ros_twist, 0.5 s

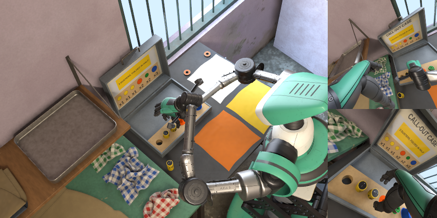R 601 10 100, 1 0 -100, 96 -28 1, 60, tips 15 9 124, 24 84 126, 6 84 125, -10 41 65, -22 39 59. L 512 124 395, 0 0 -100, -100 0 0, 96, tips 15 12 123, 21 -106 124, 4 -106 125, -13 -107 122, -28 -104 102. Base. Camera 13 838 1751, 33 -44 -83, -87 -48 -10

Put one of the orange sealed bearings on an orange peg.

right_twist: {linear: {x: 0.026, y: -0.125, z: 0.025}, angular: {x: 0.00, y: 0.00, z: 0.00}}
right_gripper: {position: 0.060}
right_thumb: {thumb_x: 0.000, thumb_y: 0.000, thumb_z: 0.000}
right_index: {index_x: 0.000, index_y: 0.000, index_z: 0.000}
right_middle: {middle_x: 0.000, middle_y: 0.000, middle_z: 0.000}
right_ring: {ring_x: 0.000, ring_y: -0.002, ring_z: 0.001}
right_little: {little_x: 0.000, little_y: 0.000, little_z: 0.000}
left_twist: {linear: {x: 0.000, y: 0.000, z: 0.000}, angular: {x: 0.00, y: 0.00, z: 0.00}}
left_gripper: {position: 0.096}
left_thumb: {thumb_x: 0.000, thumb_y: 0.000, thumb_z: 0.000}
left_index: {index_x: 0.000, index_y: 0.000, index_z: 0.000}
left_middle: {middle_x: 0.000, middle_y: 0.000, middle_z: 0.000}
left_ring: {ring_x: 0.000, ring_y: 0.000, ring_z: 0.000}
left_little: {little_x: 0.000, little_y: 0.000, little_z: 0.000}
cmd_vel: {linear: {x: 0.000, y: 0.000}, angular: {z: 0.000}}
